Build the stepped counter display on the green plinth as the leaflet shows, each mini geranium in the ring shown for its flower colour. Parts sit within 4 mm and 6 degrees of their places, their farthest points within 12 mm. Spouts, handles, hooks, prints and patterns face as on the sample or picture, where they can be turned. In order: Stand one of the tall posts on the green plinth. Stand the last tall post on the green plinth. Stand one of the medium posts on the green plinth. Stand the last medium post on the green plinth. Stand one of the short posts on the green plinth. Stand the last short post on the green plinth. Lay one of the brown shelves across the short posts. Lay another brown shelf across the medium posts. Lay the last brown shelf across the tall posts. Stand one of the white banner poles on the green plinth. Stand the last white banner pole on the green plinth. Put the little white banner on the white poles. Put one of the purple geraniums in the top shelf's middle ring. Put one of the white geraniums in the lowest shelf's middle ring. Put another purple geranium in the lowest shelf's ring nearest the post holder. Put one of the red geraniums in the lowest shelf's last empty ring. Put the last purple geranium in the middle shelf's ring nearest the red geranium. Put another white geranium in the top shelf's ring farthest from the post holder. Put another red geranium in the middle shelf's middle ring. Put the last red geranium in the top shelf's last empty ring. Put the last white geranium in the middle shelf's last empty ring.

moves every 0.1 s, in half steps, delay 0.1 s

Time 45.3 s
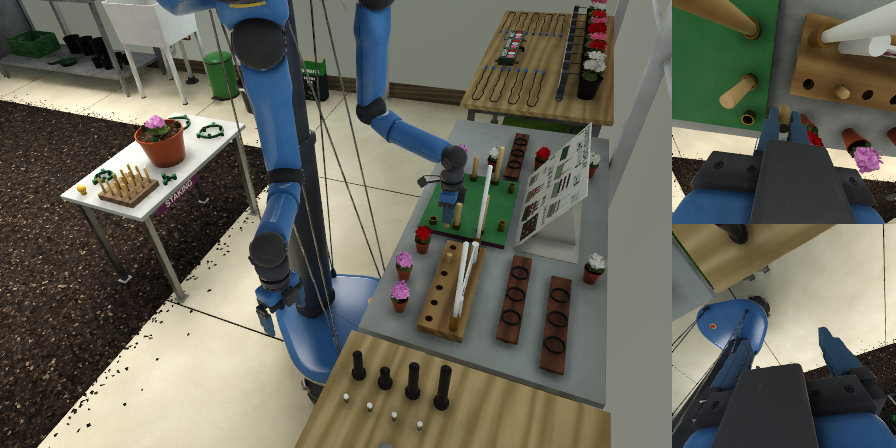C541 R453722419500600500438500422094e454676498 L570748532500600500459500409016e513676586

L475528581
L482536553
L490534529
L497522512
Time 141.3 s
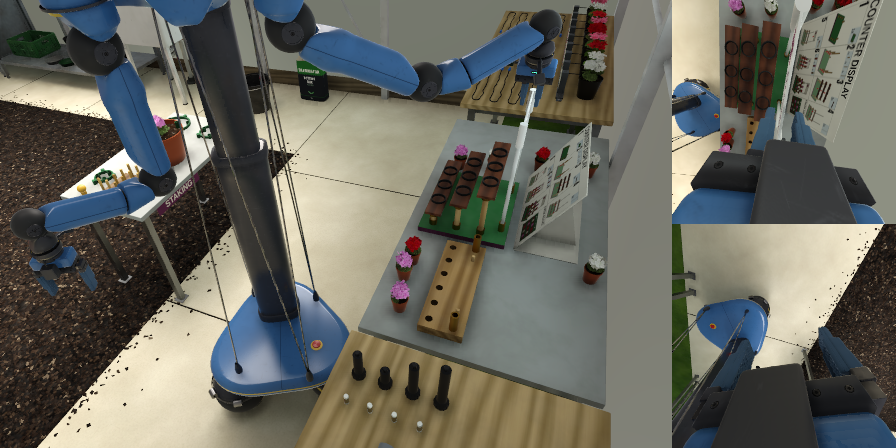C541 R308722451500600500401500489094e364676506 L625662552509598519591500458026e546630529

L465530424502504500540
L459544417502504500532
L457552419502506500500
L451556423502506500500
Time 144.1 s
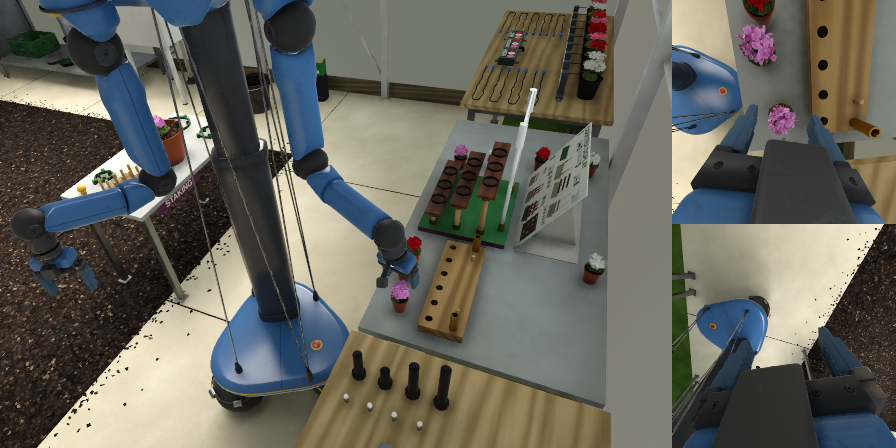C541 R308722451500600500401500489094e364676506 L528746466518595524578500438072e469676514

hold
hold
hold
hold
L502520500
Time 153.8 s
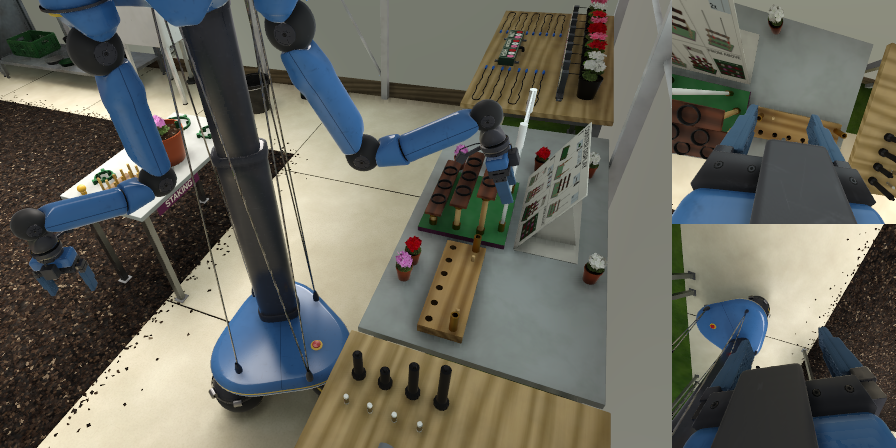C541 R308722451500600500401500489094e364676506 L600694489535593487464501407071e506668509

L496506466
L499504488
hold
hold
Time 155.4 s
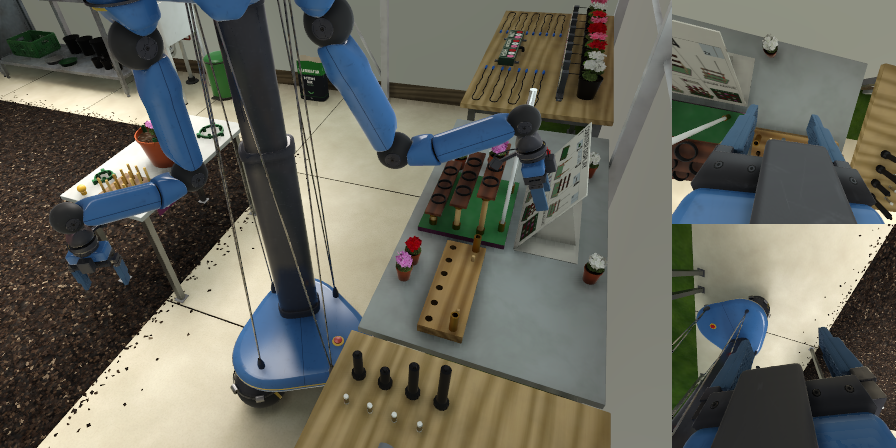C541 R332722455500600500401500489094e385676510 L623695485535593486463500407071e527668511

B497549500
B497550500
B497550500
B497549500
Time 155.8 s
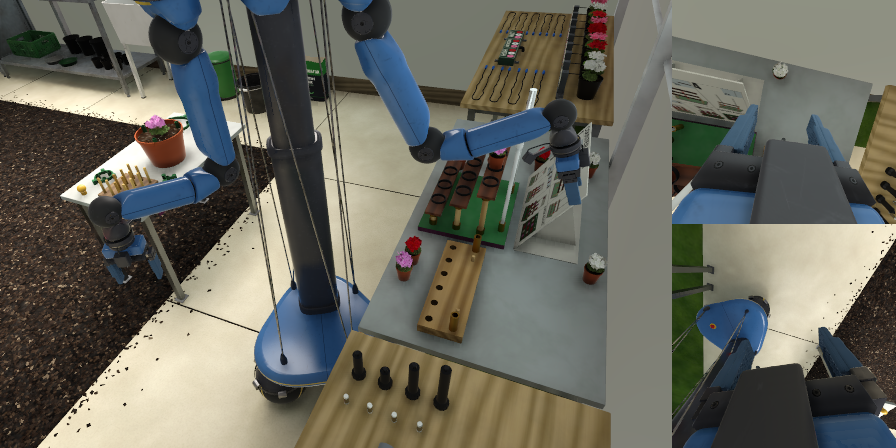C541 R354722459500600500401500489094e407676514 L645695489535593486463500407071e549668514

B497547500
B497544500
B498540500
B498535500
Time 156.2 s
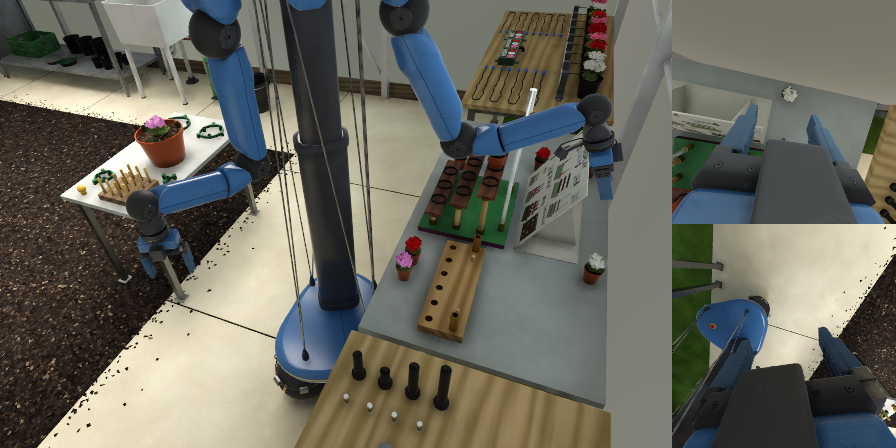C541 R374722463500600500401500489094e428676518 L666696492535593486463500407071e570668518

B498529500
B498523500
B499517500
B500511500
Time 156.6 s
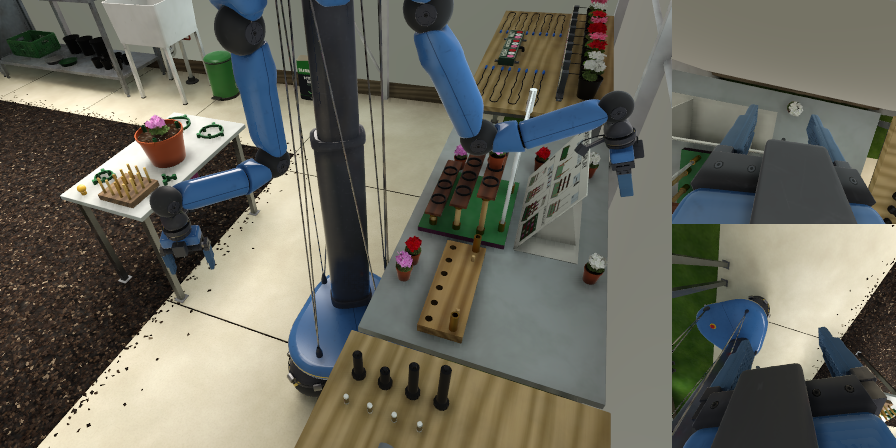C541 R387722465500600500401500489094e442676520 L678696495535593486463500407071e583668520

hold
hold
hold
hold
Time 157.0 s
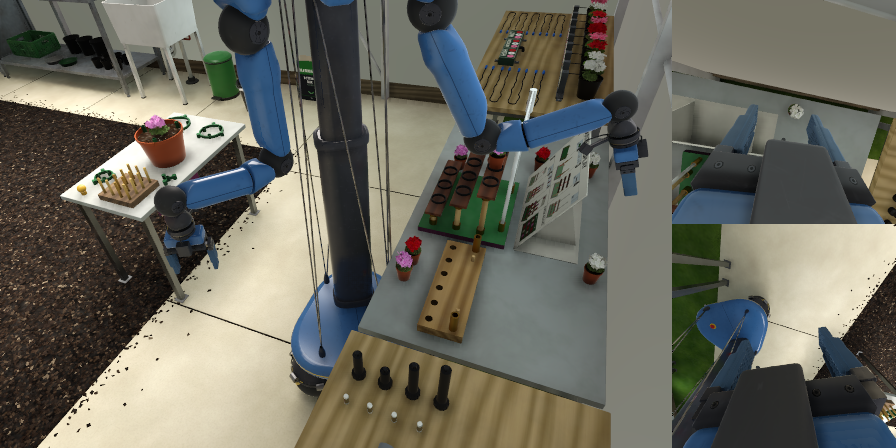C541 R388722465500600500401500489094e444676521 L680696495535593486463500407071e586668521

hold
hold
hold
hold
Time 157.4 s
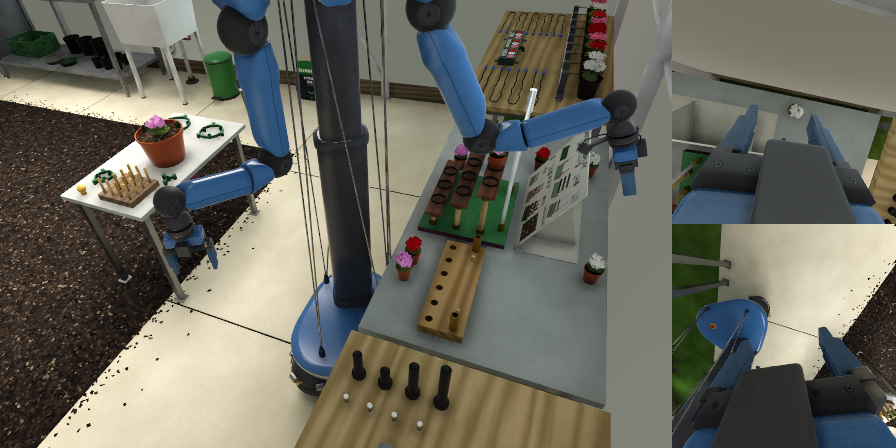C541 R388722465500600500401500489094e444676521 L680695495535593486463500407071e586668521

hold
L498500500
L498502500
R500512500e500510500 L500512500e502510500
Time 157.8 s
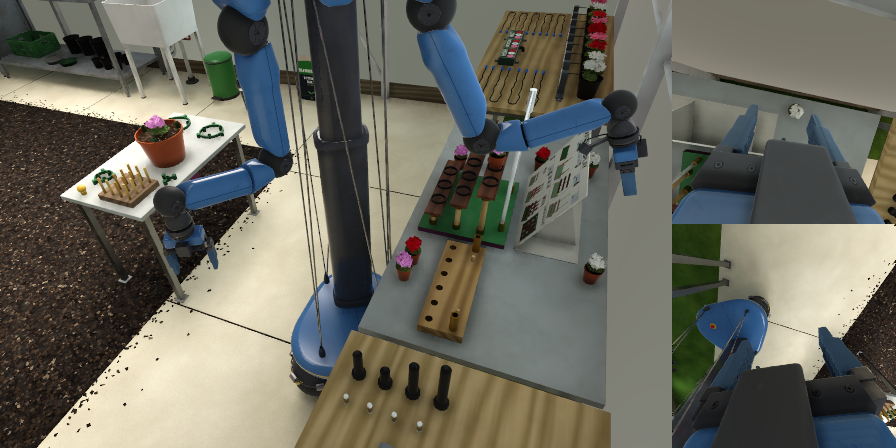C541 R388722465500600500401500489094e444676521 L680695495535593486463500407071e586668521

R500528500e500526500 L502530500e502526500
R502542500e500538500 L502544500e502538500
R500548500e500542500 L500548500e500542500
R500548500e500542500 L500546500e500542500
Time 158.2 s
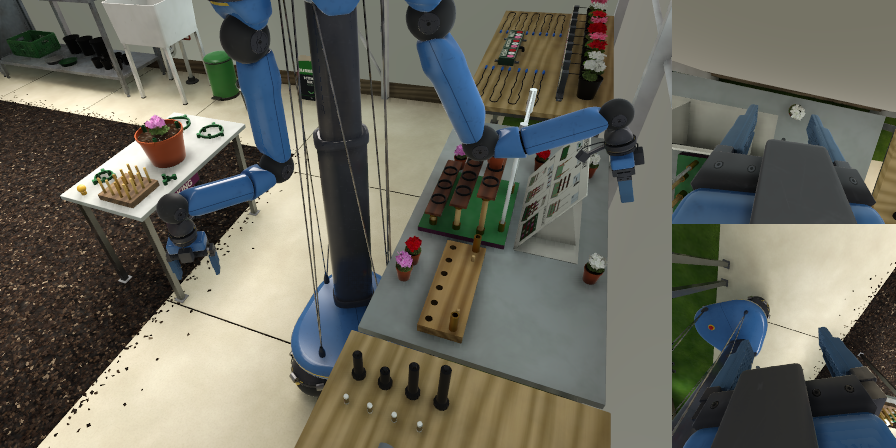C541 R388729465500600500401500489094e444681521 L680702495535593486463500407071e586673521

R498540500e498542500 L500538500e502540500
R500526500e498532498 L500524500e504530498
hold
L500502500
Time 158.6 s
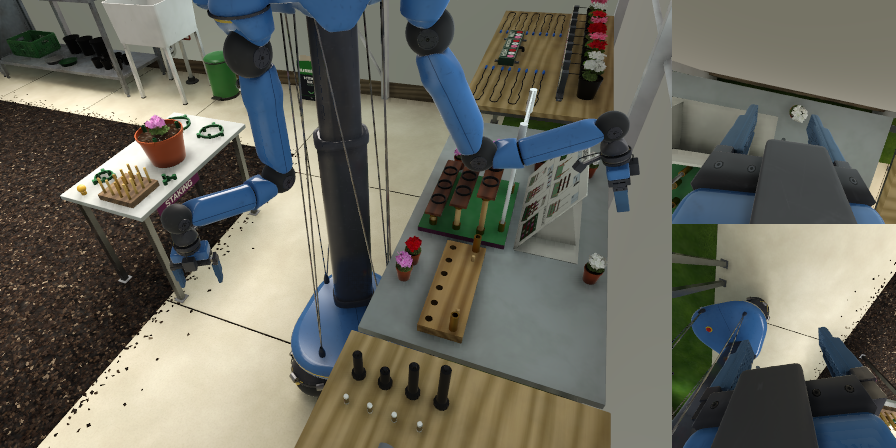C541 R388736465500600500401500489094e444690521 L680709495535593486463500407071e586682521

hold
hold
hold
L495518490500494500500
L489538477500486502500
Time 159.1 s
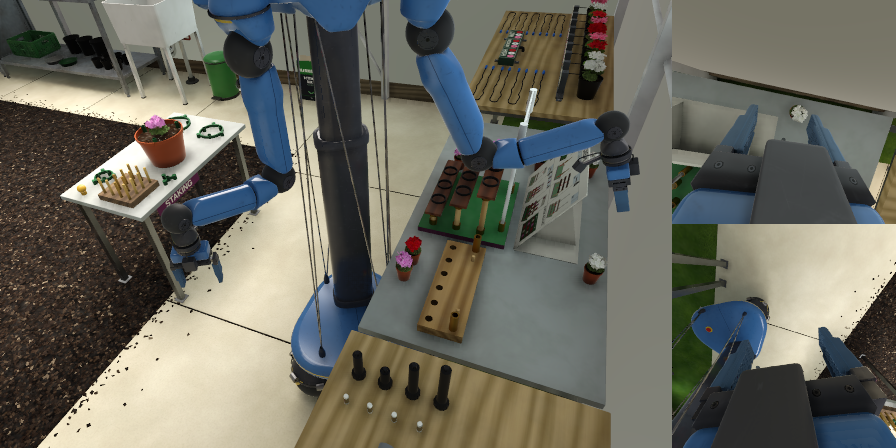C541 R388736465500600500401500489094e444690521 L680709495535593486463500407071e586682521

L488560463502476504500
L489578453502470504500
L487588453502468506500
L487592459502466506500
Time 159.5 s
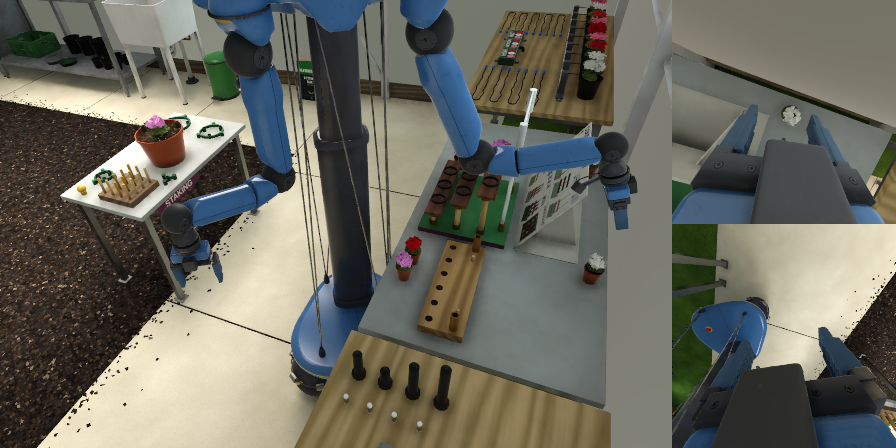C541 R388736465500600500401500489094e444690521 L677721487534594493479500402071e583682518

L483594477500468506500
L480590497500470504500
L486572503500476504500
L494550504498484504500
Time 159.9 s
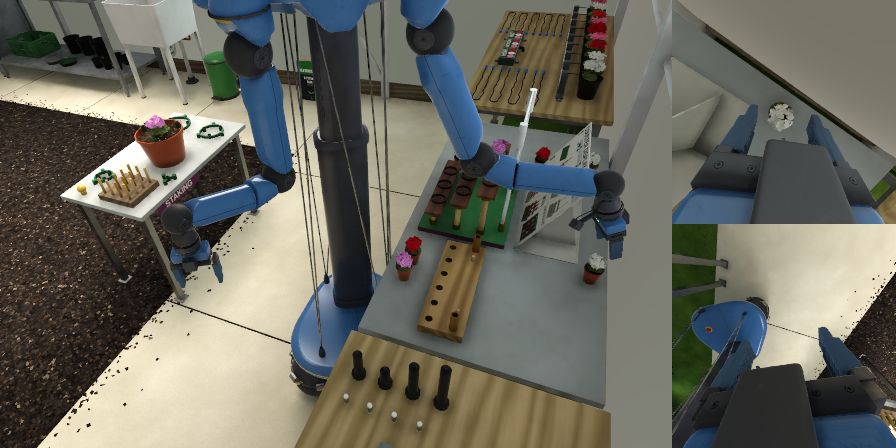C541 R388736465500600500401500489094e444690521 L674742482531595502504501400071e583682514

L498526502
L500508502500498500500
L500502500
hold
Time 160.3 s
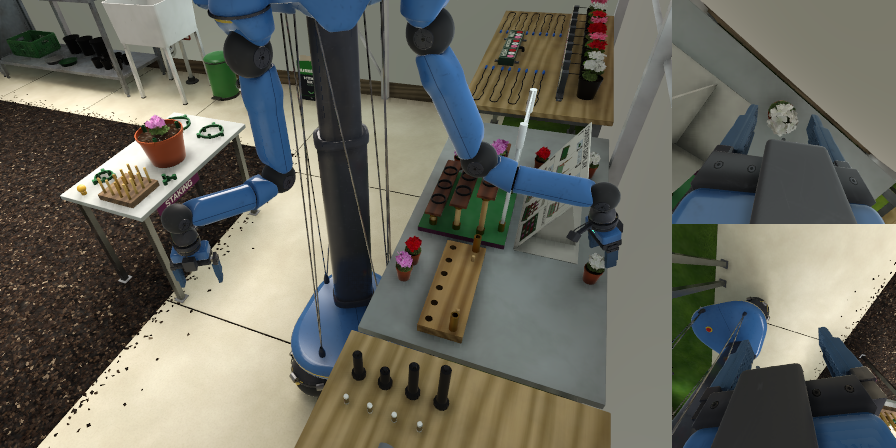C541 R388736465500600500401500489094e444690521 L673748482529596503511500401071e584681513

L500504500
L500518500
L502536500500500500496
L500550500
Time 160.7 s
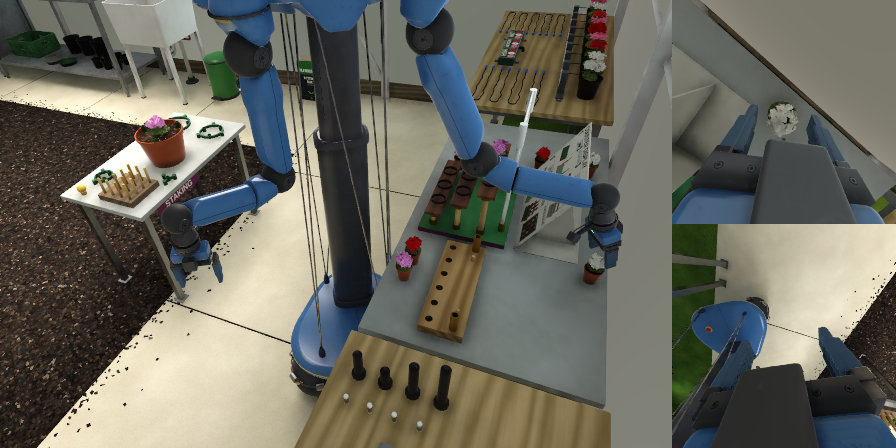C541 R388736465500600500401500489094e444690521 L673750482529596503511500401071e584681513

L500556500
L500558500
L500556500500500500496
L500548500
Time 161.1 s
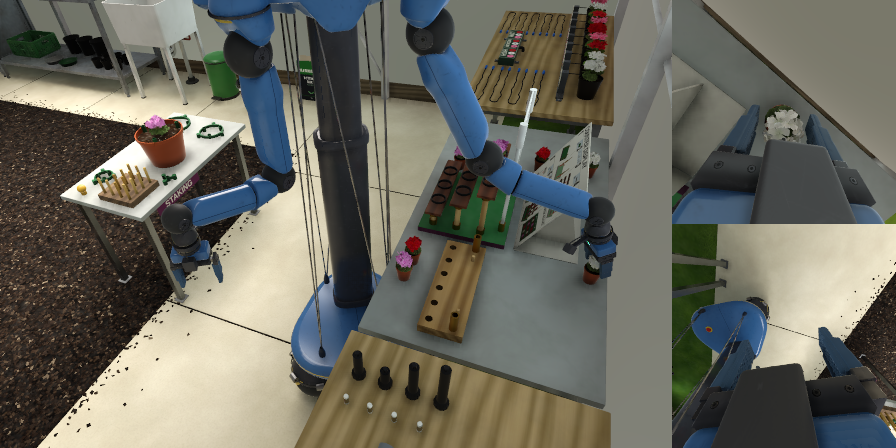C541 R388736465500600500401500489094e444690521 L673761482529596503511500401067e587679512

L502538500500500500496
L500522500
L500508500498500500496
hold
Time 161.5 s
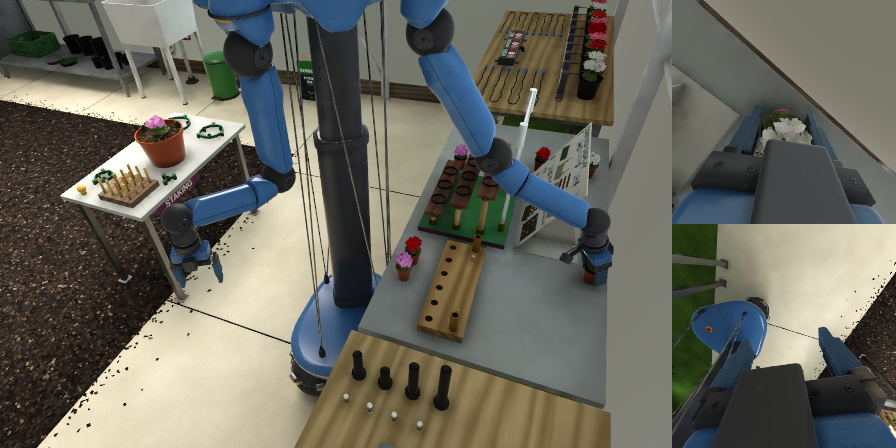C541 R388736465500600500401500489094e444690521 L673769482529596504511500401059e592677510

L500502500500500500496
L500502500
L500502500500500500496
hold
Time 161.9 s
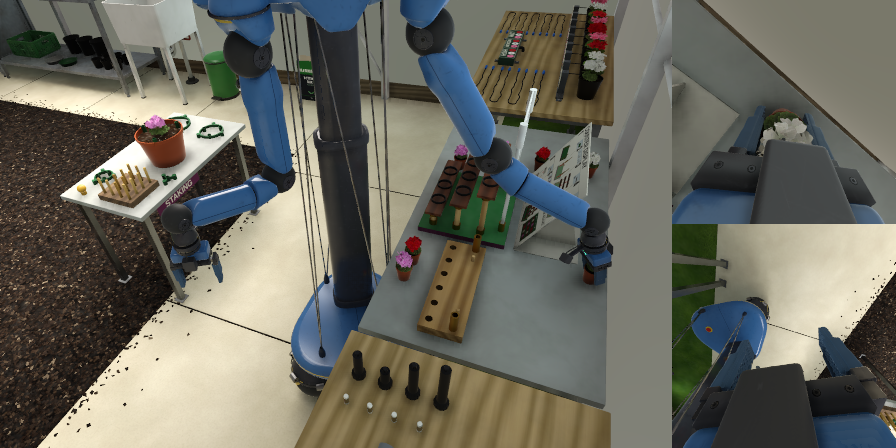C541 R388736465500600500401500489094e444690521 L673769482529596503511500401052e592677510

hold
L500486500
L498466496500502500500
L487450483500506500500
L474438472500508500500
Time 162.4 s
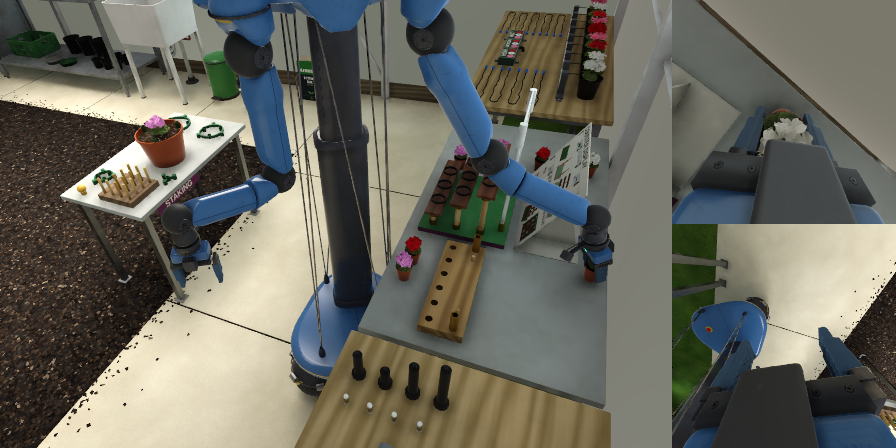C541 R388736465500600500401500489094e444690521 L673765482529596503511500401052e589678511

L464430462500510500500
L457428455500512500500
L448426461500514500500
L442428472500514500500
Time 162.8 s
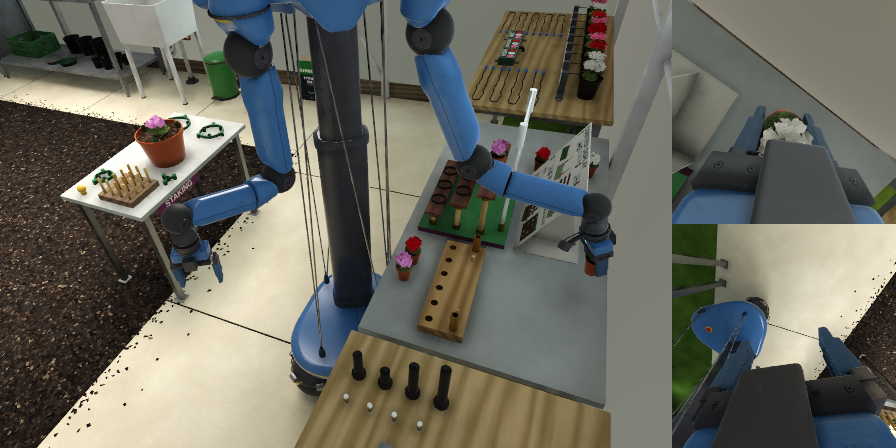C541 R388736465500600500401500489094e444690521 L665750474529596501503500400052e579683513

L435430484500512500500
L430430491502512500500
L428432497502514502500
L430432499500514502500
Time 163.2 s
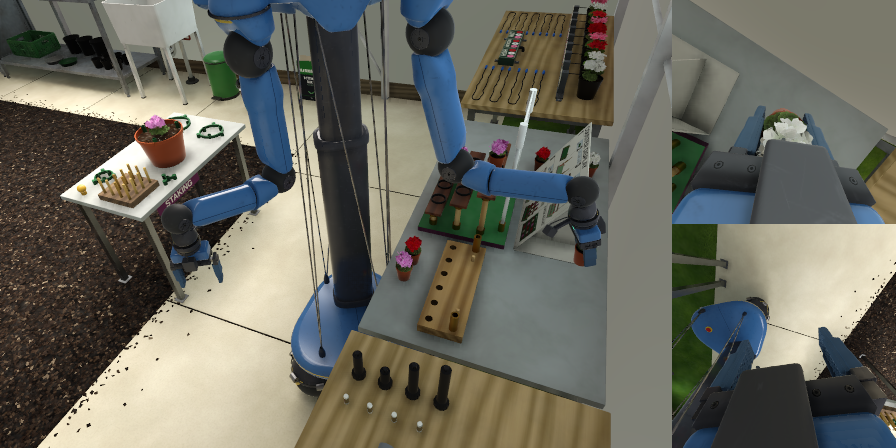C541 R388736465500600500401500489094e444690521 L651733470530595498493500400052e568687516

L434434500500512500500
L438440500500512500500
L450454503500510502500
L466470504500506502500
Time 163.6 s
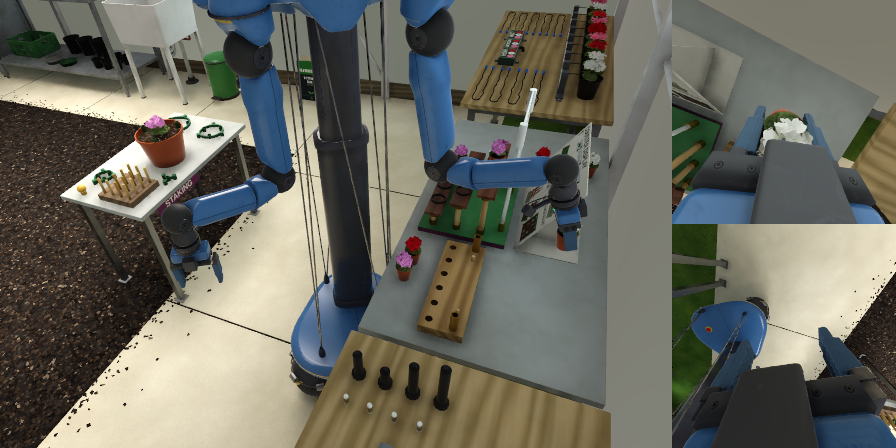C541 R388736465500600500401500489094e444690521 L636718470530595495483500401052e560689521

L484486501
hold
hold
L502502500500502500500
